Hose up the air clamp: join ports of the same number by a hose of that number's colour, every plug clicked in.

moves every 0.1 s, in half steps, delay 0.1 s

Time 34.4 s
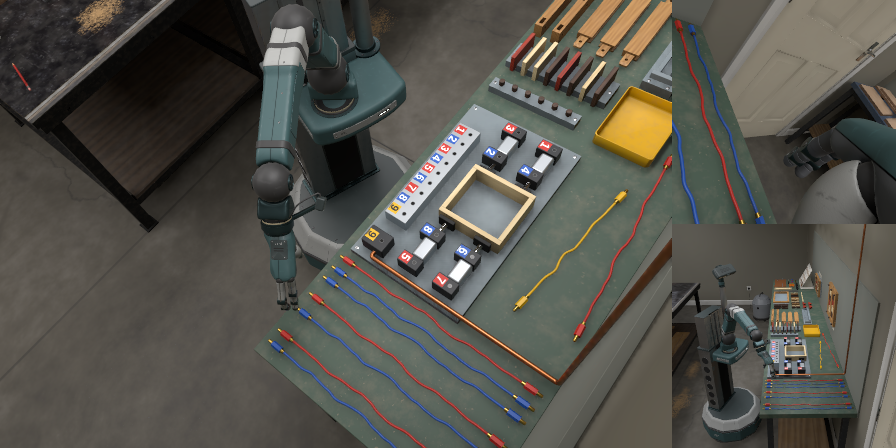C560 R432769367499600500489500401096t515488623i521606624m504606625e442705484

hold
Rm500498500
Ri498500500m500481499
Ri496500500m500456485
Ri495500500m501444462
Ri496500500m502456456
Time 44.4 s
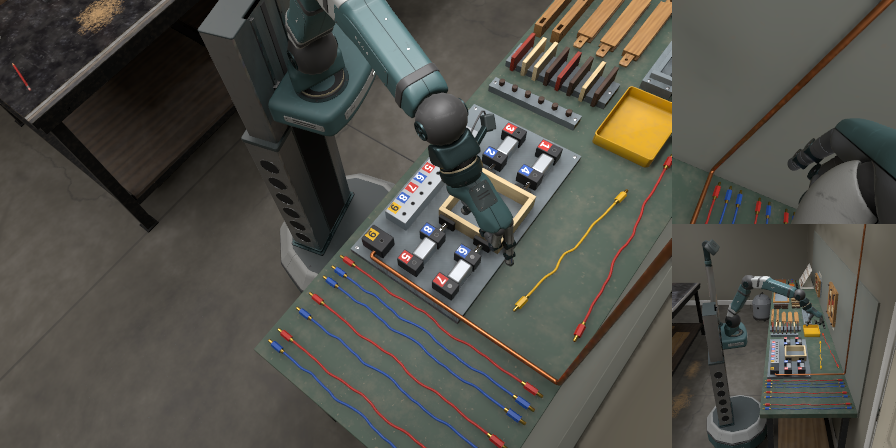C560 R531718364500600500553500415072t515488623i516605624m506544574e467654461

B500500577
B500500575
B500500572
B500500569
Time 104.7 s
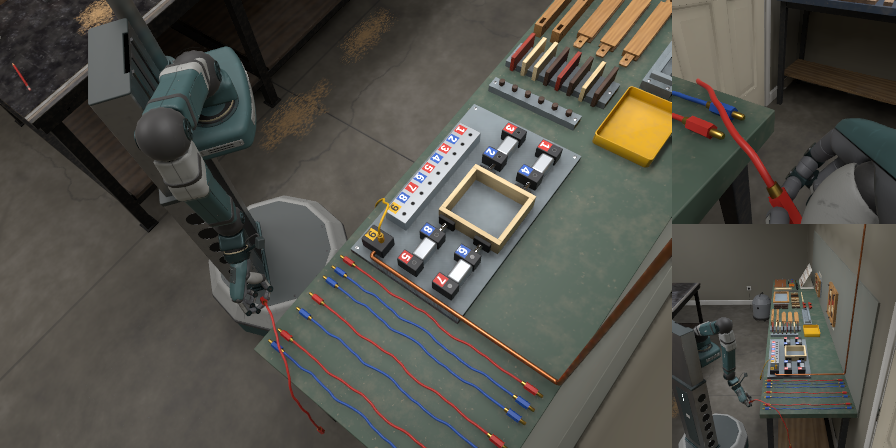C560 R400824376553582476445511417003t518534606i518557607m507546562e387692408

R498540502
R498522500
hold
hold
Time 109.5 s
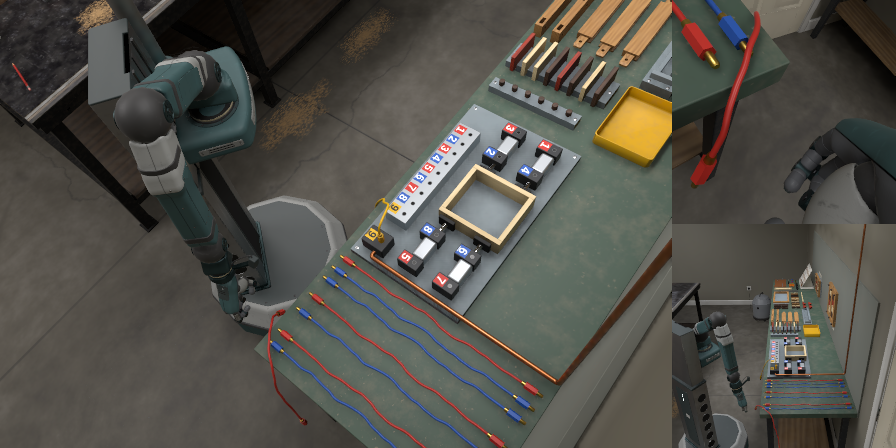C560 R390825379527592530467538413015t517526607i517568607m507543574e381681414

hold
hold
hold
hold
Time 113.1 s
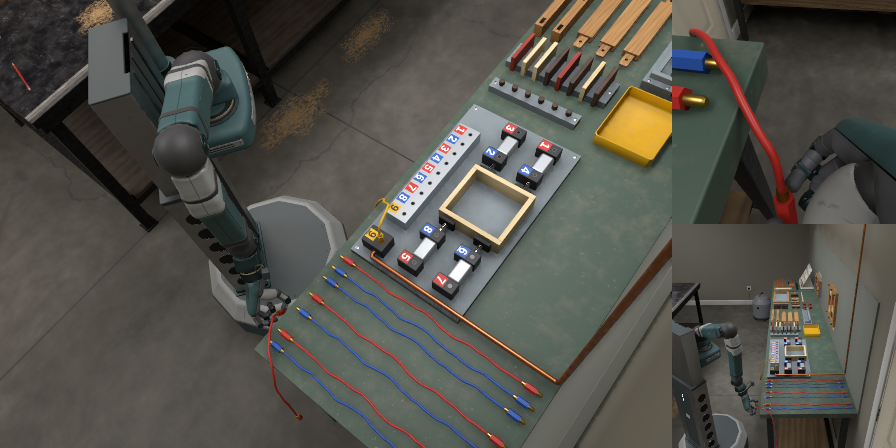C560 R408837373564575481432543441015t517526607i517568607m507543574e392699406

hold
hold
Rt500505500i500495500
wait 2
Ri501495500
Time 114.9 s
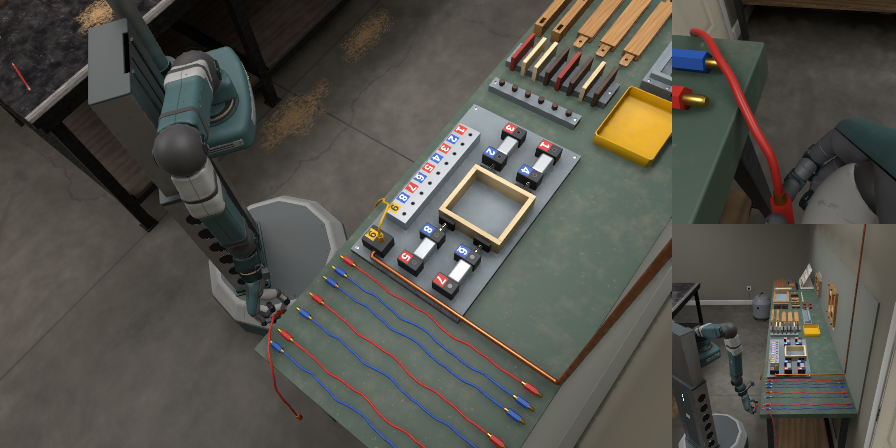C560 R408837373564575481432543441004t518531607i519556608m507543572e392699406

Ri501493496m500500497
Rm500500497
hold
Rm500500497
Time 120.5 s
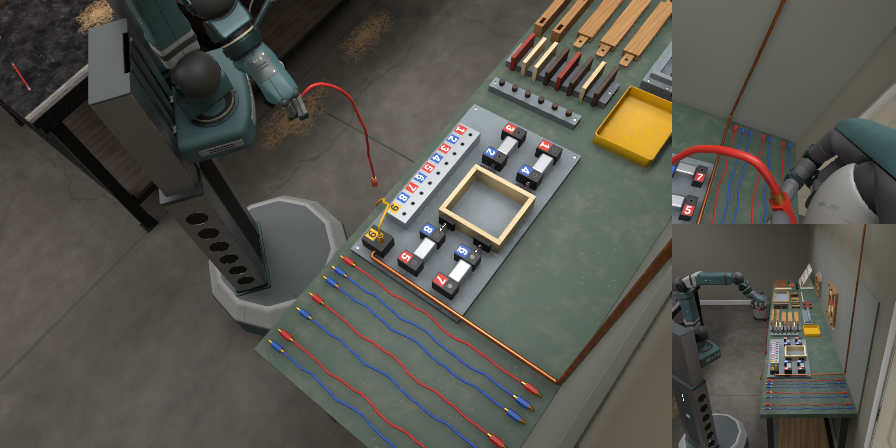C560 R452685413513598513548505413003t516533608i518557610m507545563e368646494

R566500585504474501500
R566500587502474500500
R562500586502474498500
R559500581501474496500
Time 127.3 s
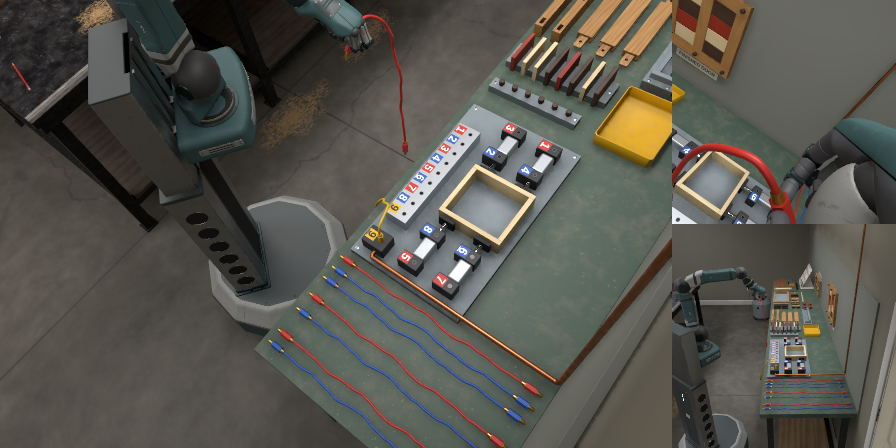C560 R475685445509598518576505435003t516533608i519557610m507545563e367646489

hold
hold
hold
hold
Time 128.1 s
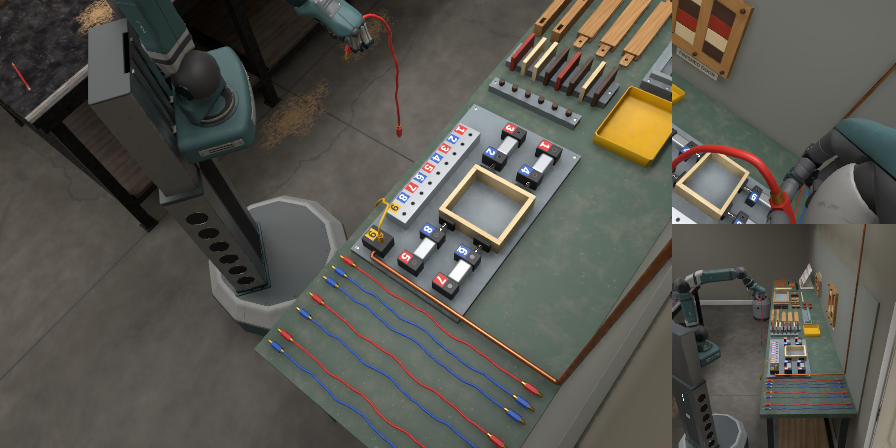C560 R475685445509598518576505435003t516533608i519557610m507545563e367646489

hold
hold
hold
hold
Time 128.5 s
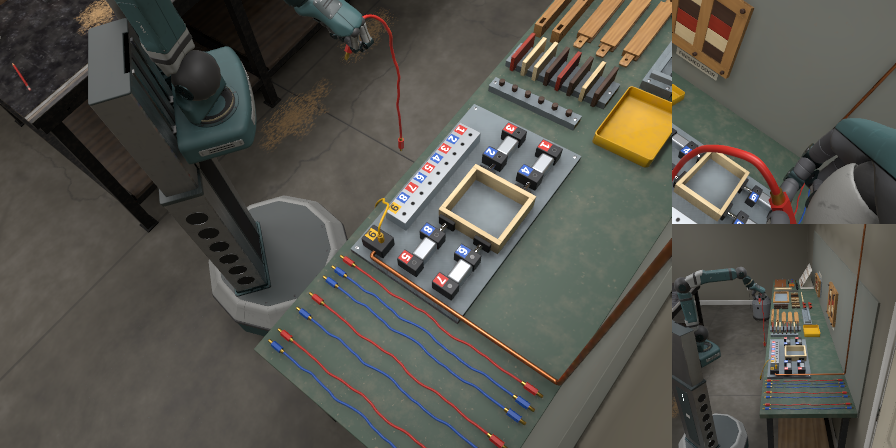C560 R475685445509598518576505435003t516533608i519557610m507545563e367646489

hold
hold
hold
hold
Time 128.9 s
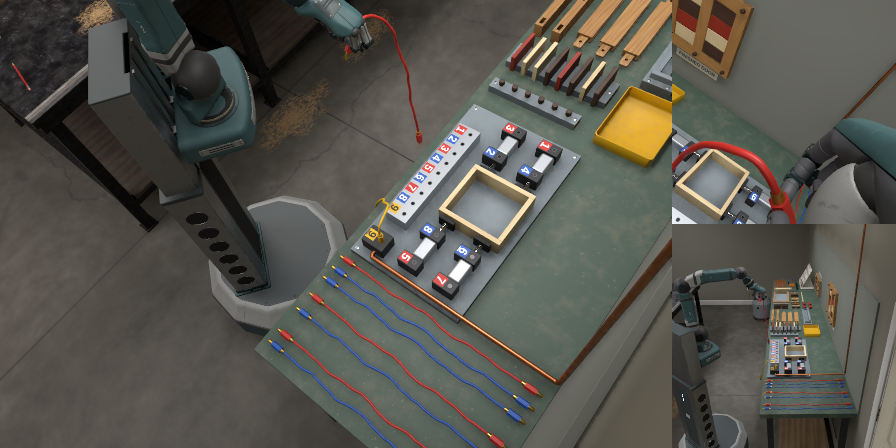C560 R475685445509598518576505435003t516533608i519557610m507545563e367646489

hold
hold
Rt505524484i508471472
hold
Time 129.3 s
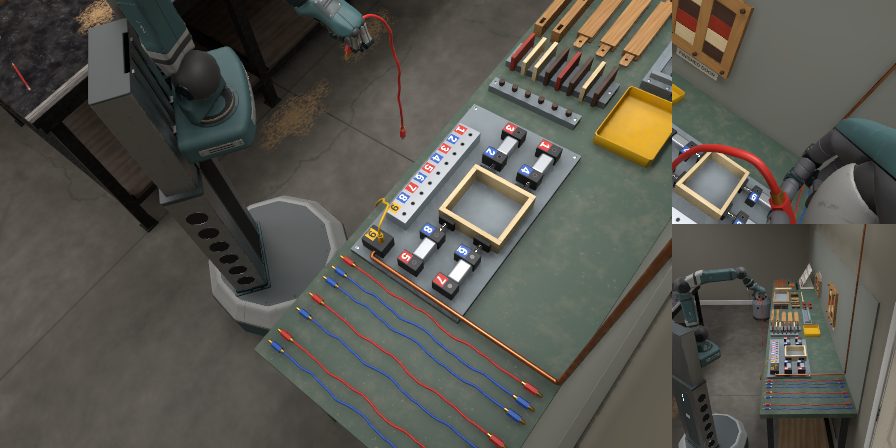C560 R475685445509598518576505435003t516533608i519557610m507545563e367646489

hold
hold
hold
Rt502525483i508472474
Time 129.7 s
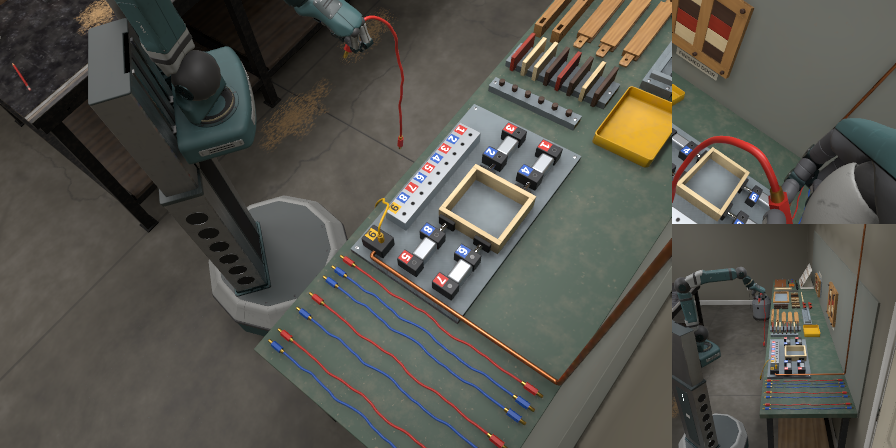C560 R475685445509598518576505435003t519532608i518556609m507545563e367646489

hold
hold
hold
hold
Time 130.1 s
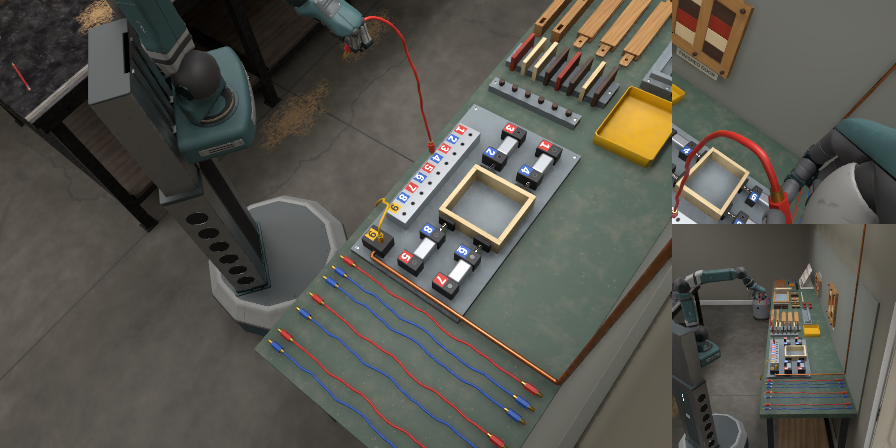C560 R475685445509598518576505435003t519532608i518556609m507545563e367646489

hold
hold
hold
hold
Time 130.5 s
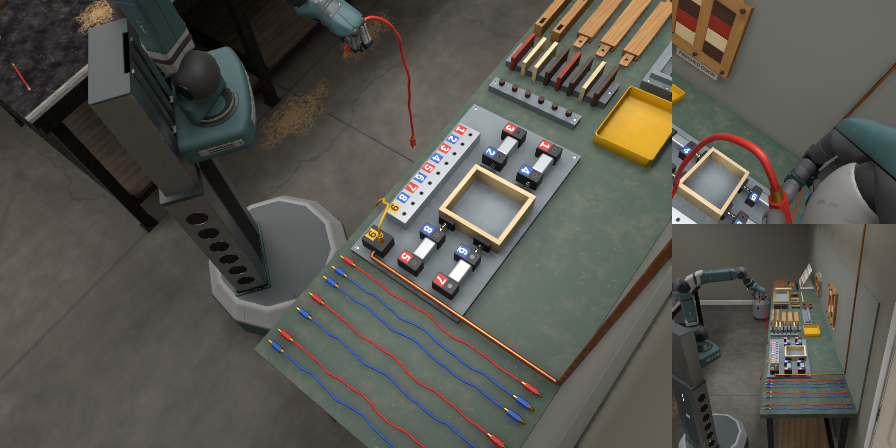C560 R475685445509598518576505435003t519532608i518556609m507545563e367646489

hold
hold
hold
hold
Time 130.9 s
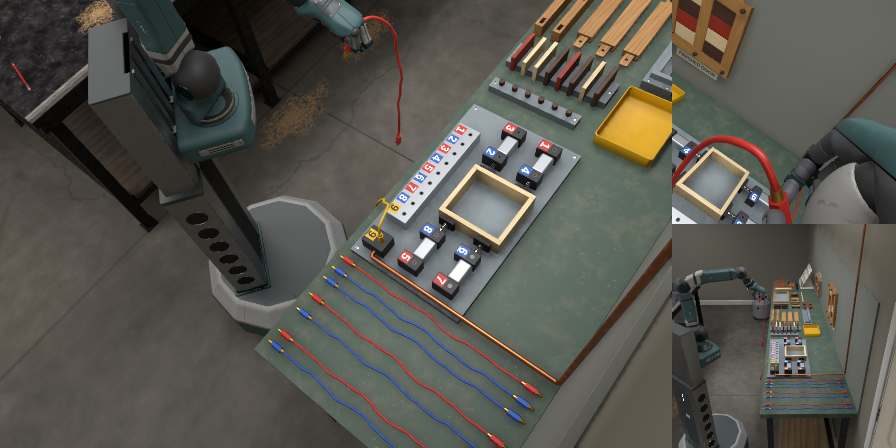C560 R475685445509598518576505435003t519532608i518556609m507545563e367646489

Rt500525483
hold
hold
hold
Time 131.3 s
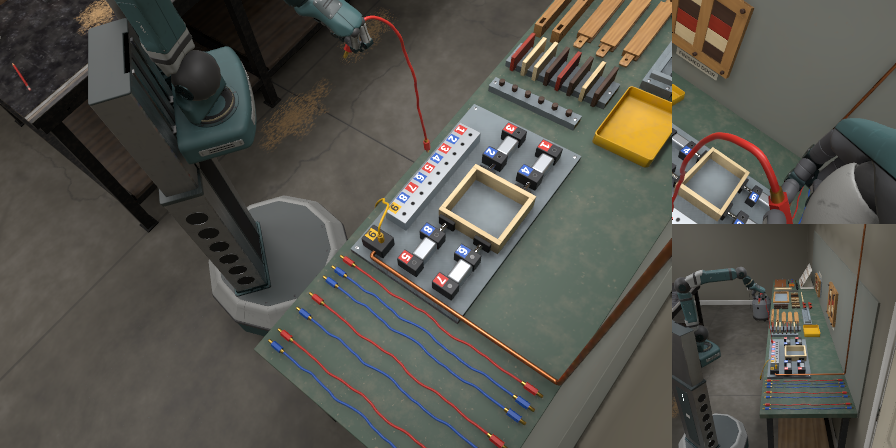C560 R475685445509598518576505435003t519532608i518556609m507545563e367646489

hold
hold
hold
hold
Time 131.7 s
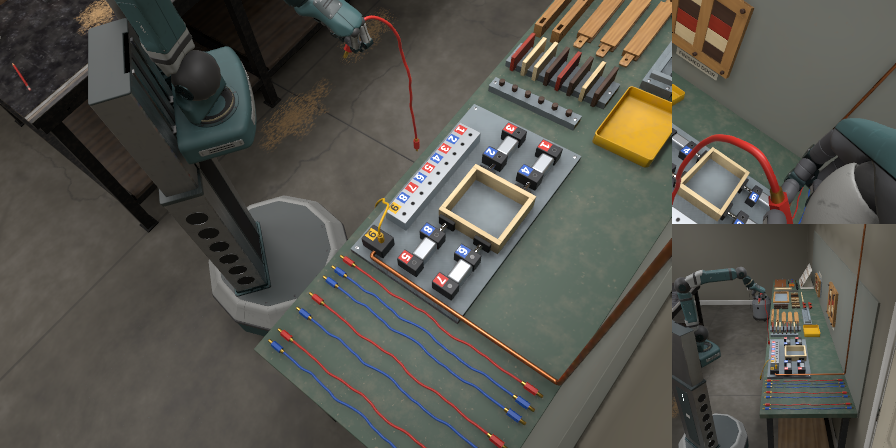C560 R475685445509598518576505435003t519532608i518556609m507545563e367646489

hold
hold
hold
hold
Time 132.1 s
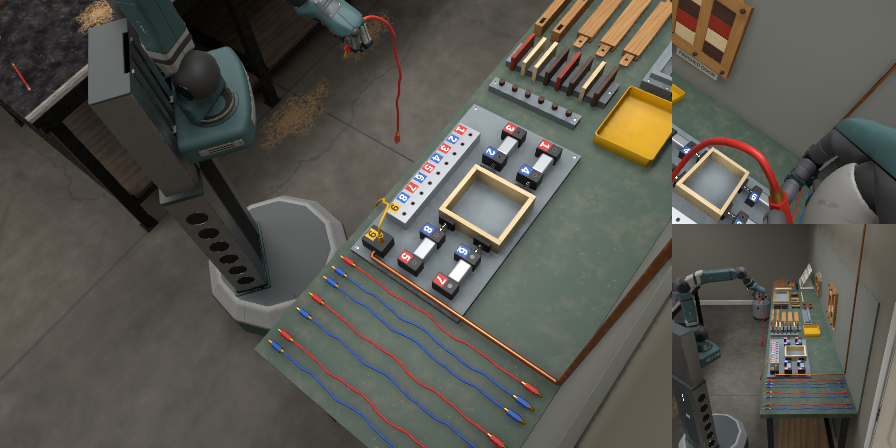C560 R475685445509598518576505435003t519532608i518556609m507545563e367646489

hold
hold
hold
hold
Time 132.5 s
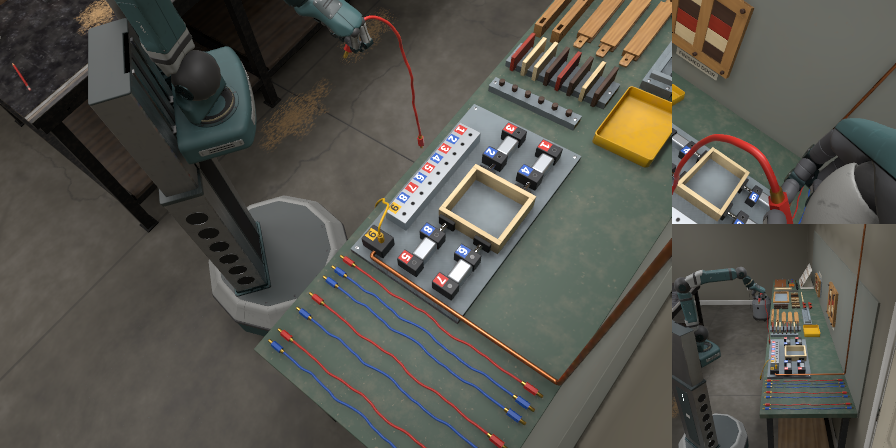C560 R475685445509598518576505435003t519532608i518556609m507545563e367646489

hold
hold
hold
hold
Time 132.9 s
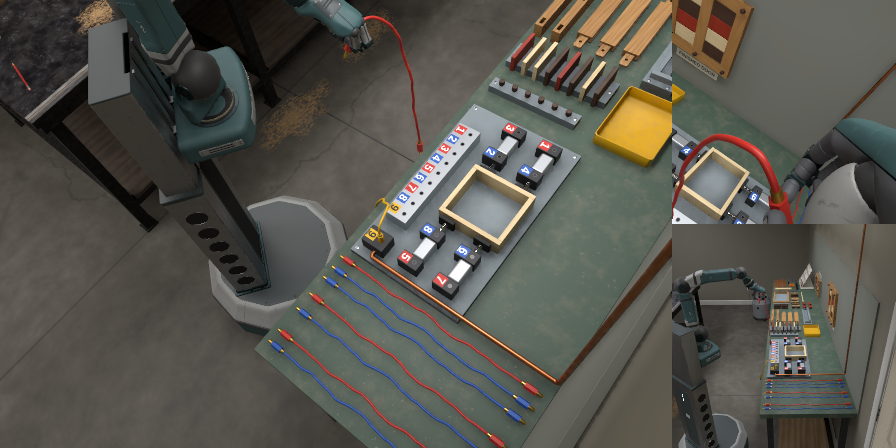C560 R475685445509598518576505435003t519532608i518556609m507545563e367646489

hold
hold
hold
hold
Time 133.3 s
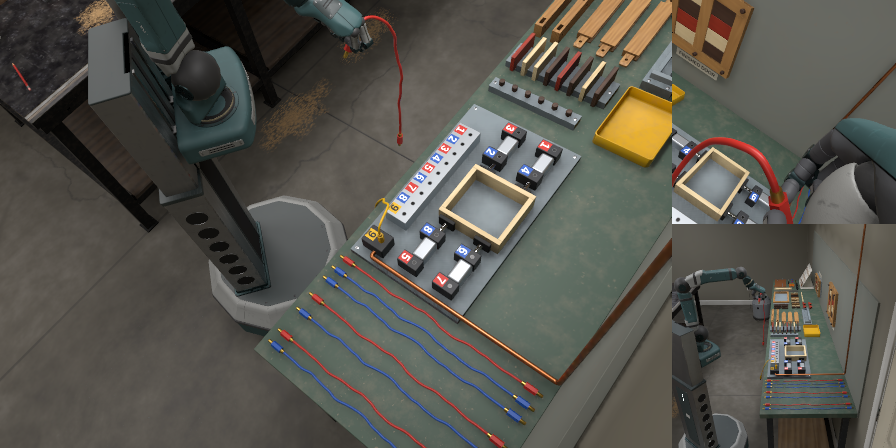C560 R475685445509598518576505435003t519532608i518556609m507545563e367646489

hold
hold
hold
hold
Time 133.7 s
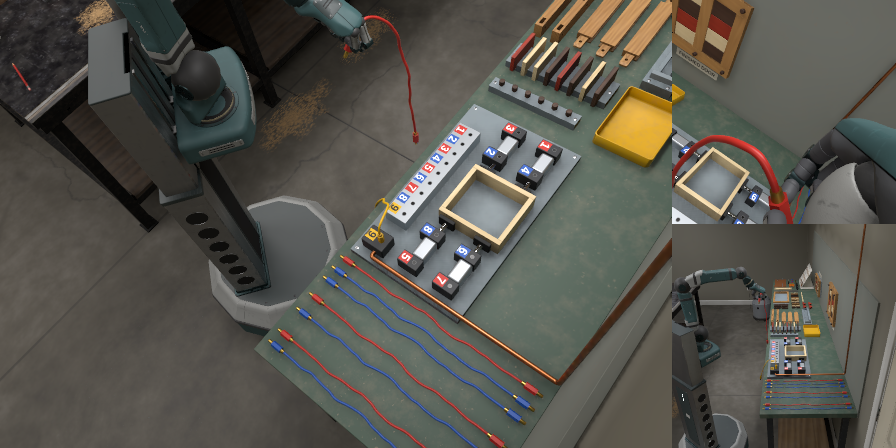C560 R475685445509598518576505435003t519532608i518556609m507545563e367646489

hold
hold
hold
Rt499525482i507472473
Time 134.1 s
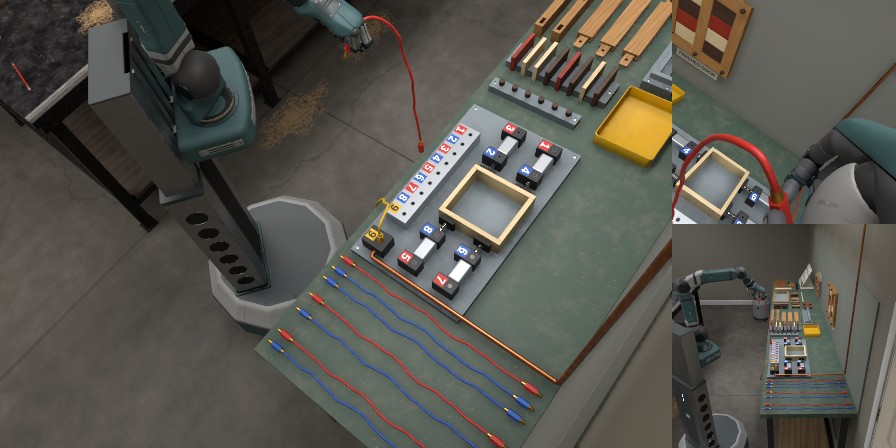C560 R475685445509598518576505435003t519532608i518556609m507545563e367646489

hold
hold
hold
Rt505523484i507472474
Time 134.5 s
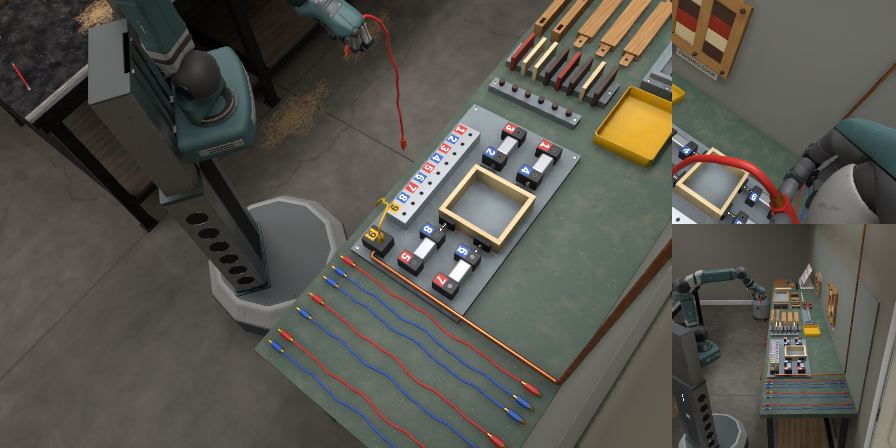C560 R475685445509598518576505435002t512534607i519556610m507545563e367646489

hold
Rt510520489i506474477
hold
hold
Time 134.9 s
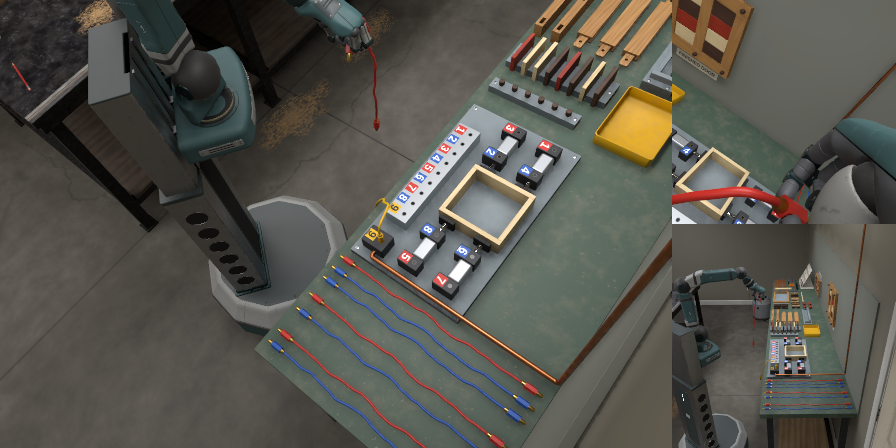C560 R475685445509598518576505435000t508536605i519554608m507545563e367646489

hold
Rt512520488
hold
hold
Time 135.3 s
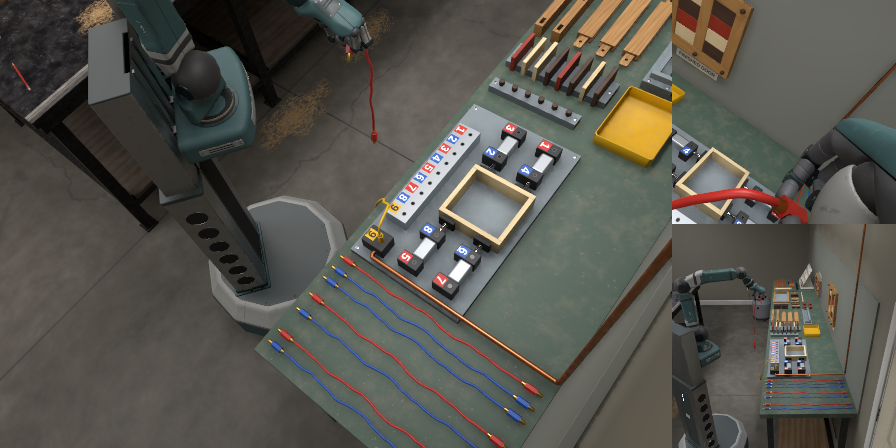C560 R475685445509598518576505435000t509536605i519554608m507545563e367646489

hold
hold
hold
Rt512521487i506475476
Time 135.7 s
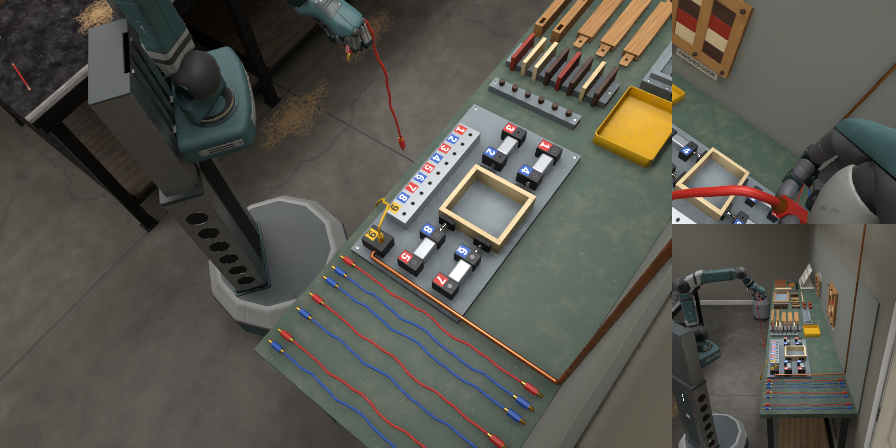C560 R475685445509598518576505435000t509536605i519554608m507545563e367646489

hold
hold
Rt513521487
hold
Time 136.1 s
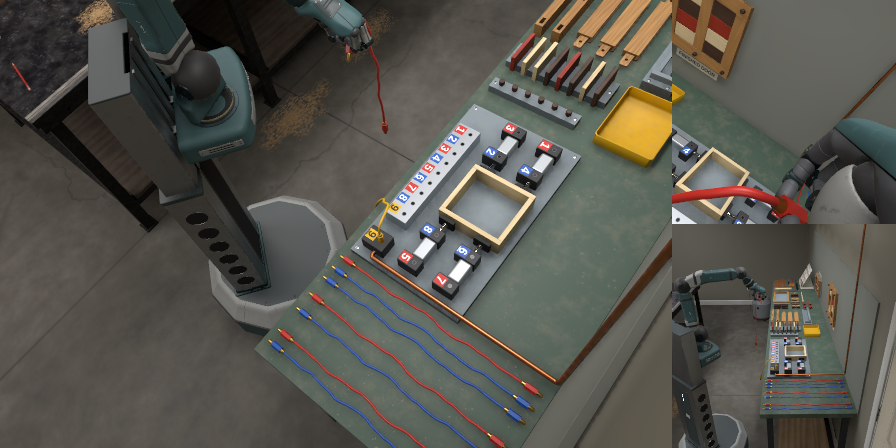C560 R475685445509598518576505435000t509535605i519554608m507545563e367646489

hold
hold
hold
hold
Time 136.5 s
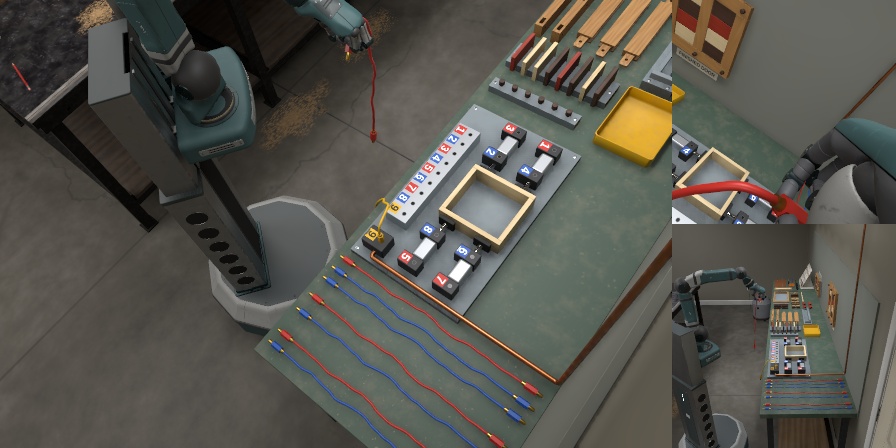C560 R475685445509598518576505435000t511535606i519554608m507545563e367646489

Rt512522487
hold
hold
hold
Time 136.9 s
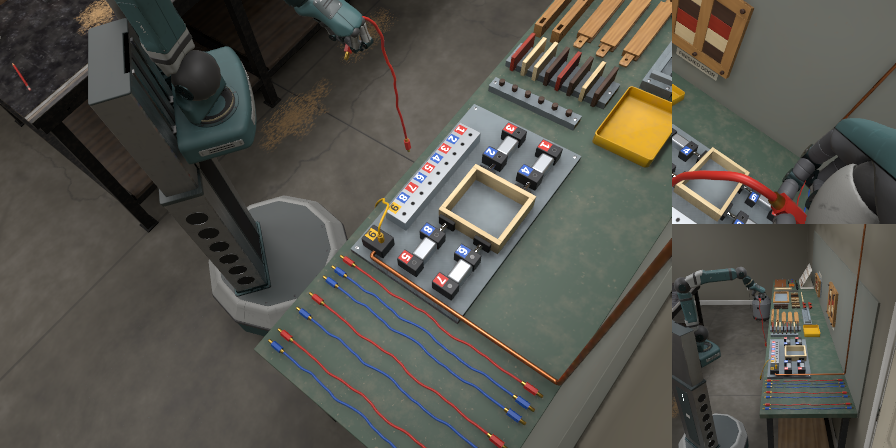C560 R475685445509598518576505435001t514534606i519554609m507545563e367646489

hold
hold
hold
hold
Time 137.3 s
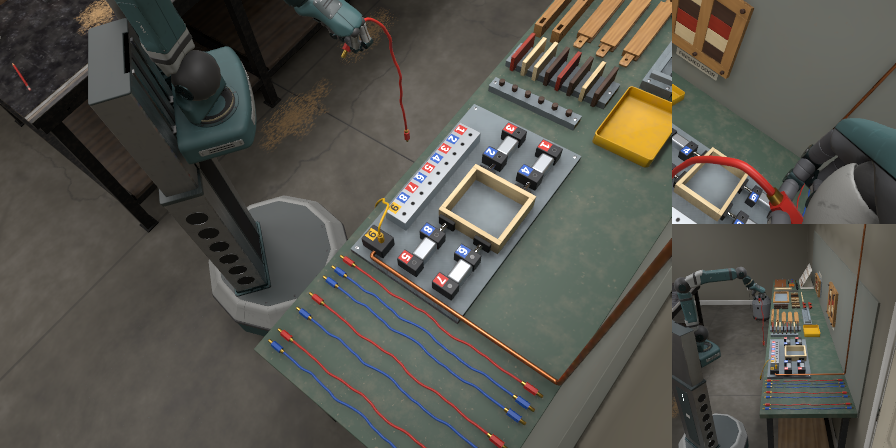C560 R475685445509598518576505435002t517533607i519554609m507545563e367646489

hold
hold
hold
hold
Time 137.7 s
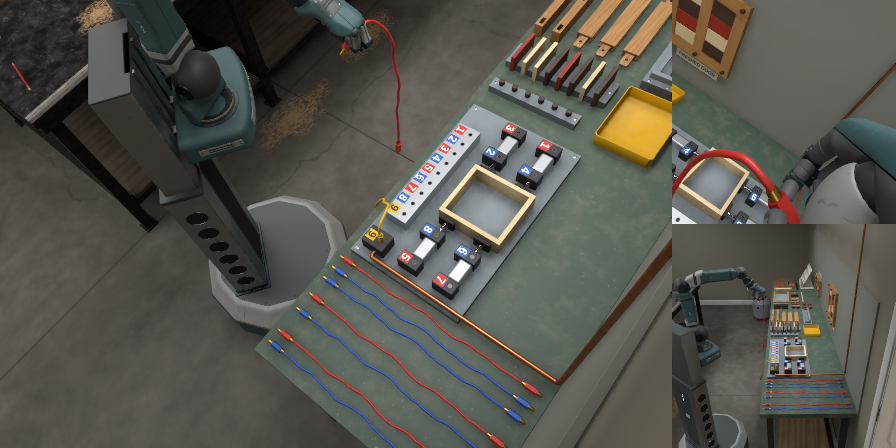C560 R475685445509598518576505435002t519533607i519554608m507545563e367646489

hold
hold
hold
hold
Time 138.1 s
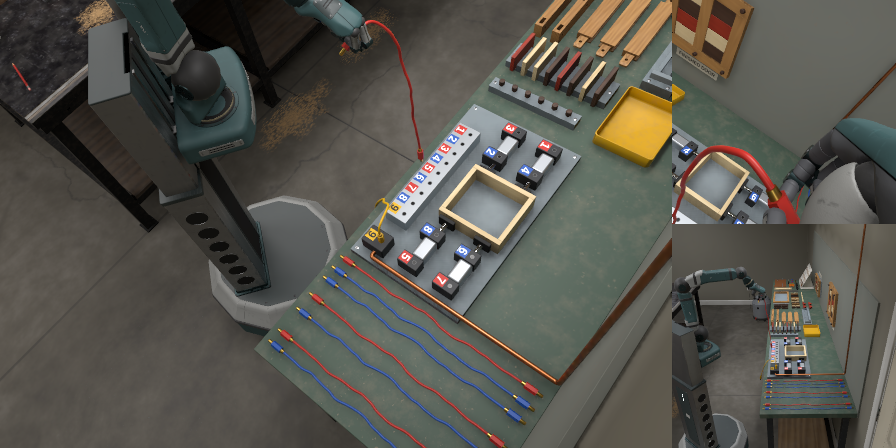C560 R475685445509598518576505435002t520533607i519554608m507545563e367646489

hold
hold
hold
hold
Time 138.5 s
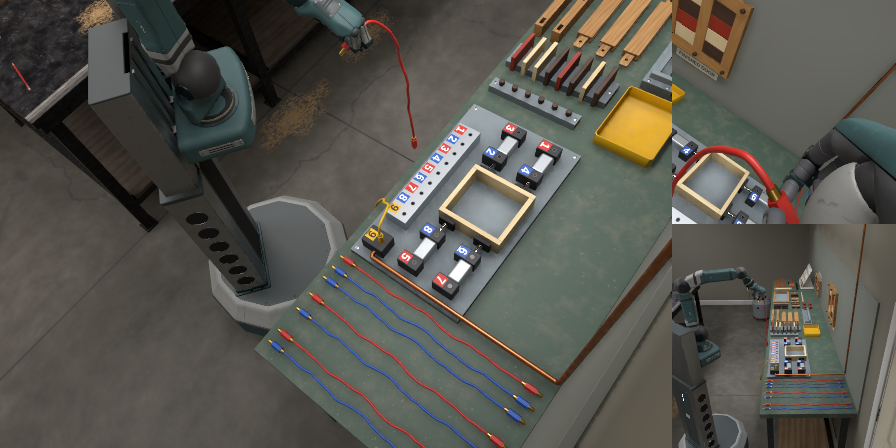C560 R475685445509598518576505435002t520533607i519554608m507545563e367646489

hold
hold
hold
hold
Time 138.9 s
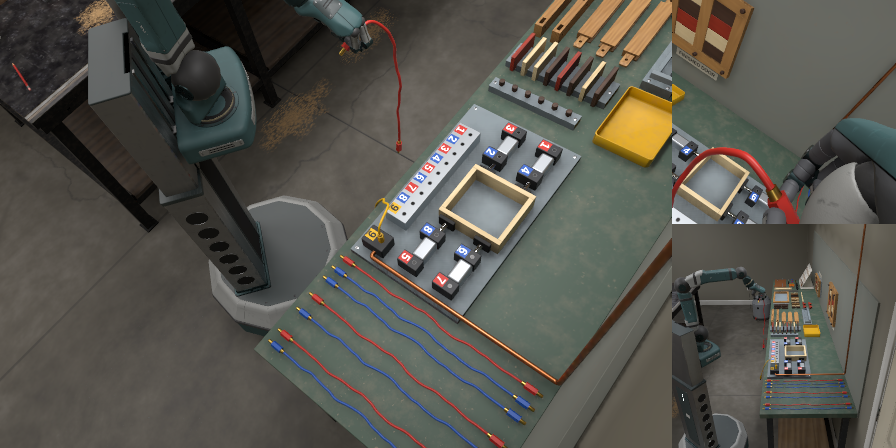C560 R475685445509598518576505435002t520533607i519554608m507545563e367646489

hold
hold
hold
hold
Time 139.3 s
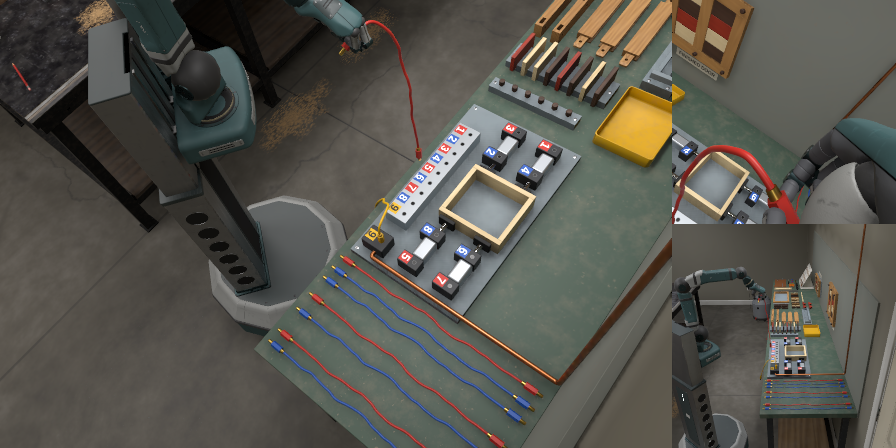C560 R475685445509598518576505435002t520533607i519554608m507545563e367646489

hold
hold
hold
hold
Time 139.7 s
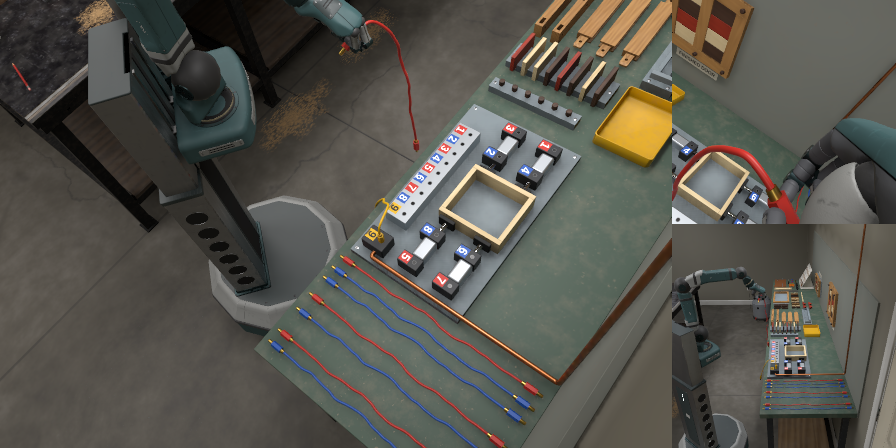C560 R475685445509598518576505435002t520533607i519554608m507545563e367646489

hold
hold
hold
hold
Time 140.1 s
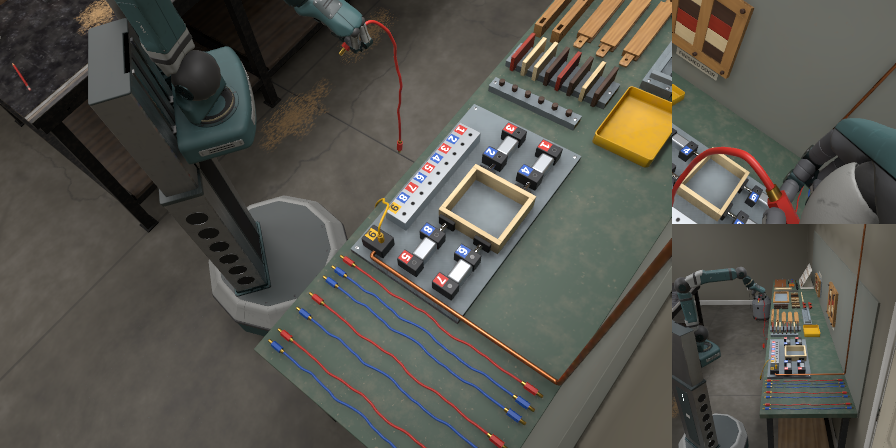C560 R475685445509598518576505435002t520533607i519554608m507545563e367646489

hold
hold
Rt502524485
hold
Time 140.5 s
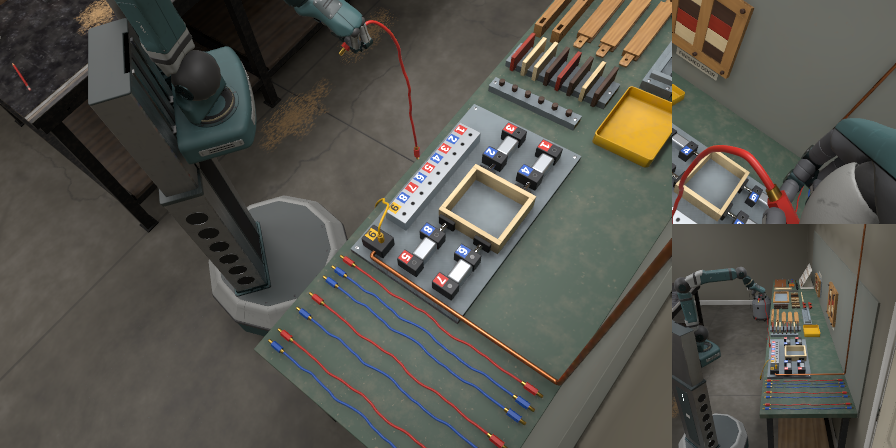C560 R475685445509598518576505435002t520533607i519554608m507545563e367646489

hold
hold
hold
hold
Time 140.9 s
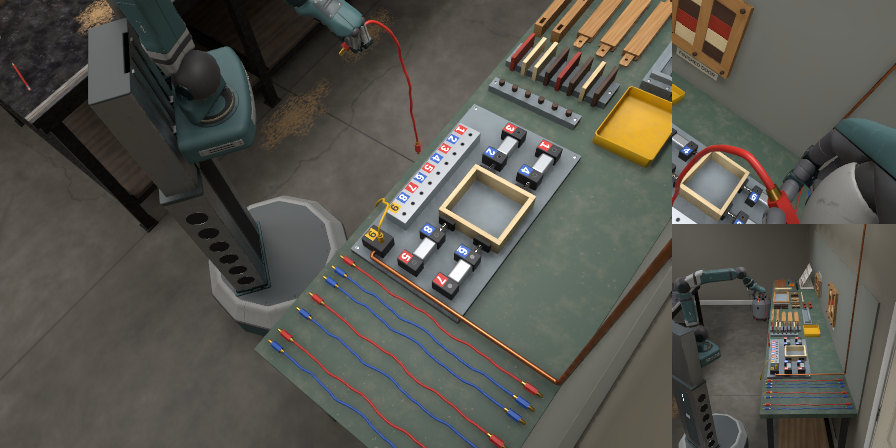C560 R475685445509598518576505435002t520533607i519554608m507545563e367646489

hold
hold
hold
hold
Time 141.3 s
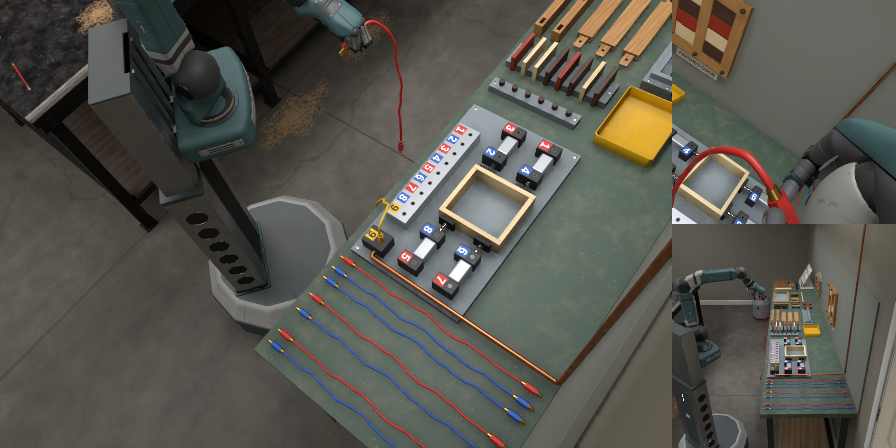C560 R475685445509598518576505435002t520533607i519554608m507545563e367646489

Rt501524485
hold
hold
hold
